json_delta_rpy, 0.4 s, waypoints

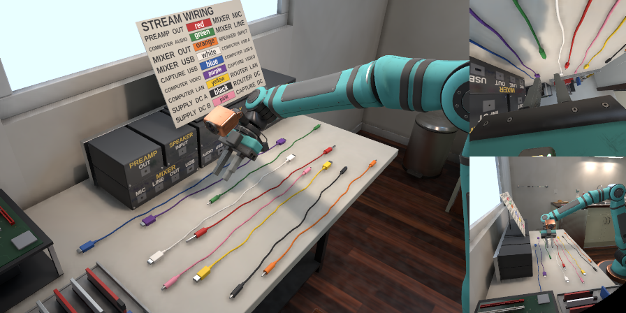R 771 80 82, 1 77 -64, -100 1 0, 26. Camera 201 656 677, 56 -62 -56, -74 -67 0

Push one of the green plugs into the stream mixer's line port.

{"arm": {"position": {"x": 1.6, "y": 18.4, "z": -62.0}, "rotation": {"roll": 0.2, "pitch": 0.0, "yaw": 1.2}}}
